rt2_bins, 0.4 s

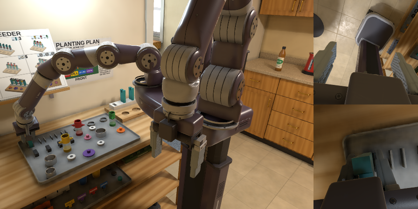R 532 -521 931, 5 -46 -88, -99 -12 0, 31. L 280 255 1214, -1 0 -100, 29 -96 0, 94. Base. Camera 551 548 1538, -54 -73 -42, -81 58 3

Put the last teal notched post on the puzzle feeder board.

0 128 128 128 128 128 128 254 128 128 128 128 128 128 0 128 128 128
